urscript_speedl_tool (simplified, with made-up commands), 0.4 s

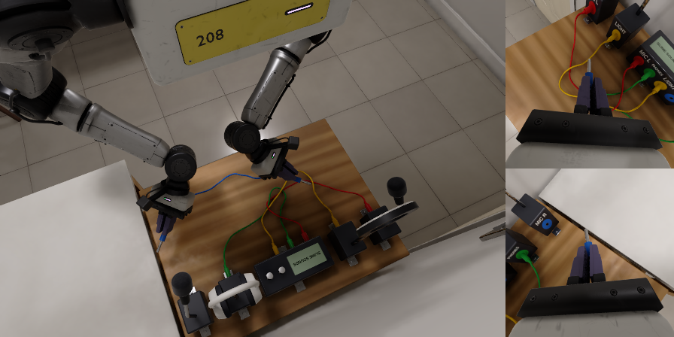R -216 801 198, -29 62 -73, -93 0 37, 6. L 100 802 342, 72 62 -30, -39 0 -92, 5. Base. Camera 910, 0 91 41, 100 0 0

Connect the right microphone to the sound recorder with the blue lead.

right: speedl(in_tool([0.028, -0.044, 0.059, 0.47, 0.07, -0.37]), a=5)
right: rq_move(255)
left: speedl(in_tool([-0.030, 0.160, -0.015, -0.55, 0.07, 0.43]), a=5)
left: rq_move(255)
set_base([0.000, 0.000, 0.000])
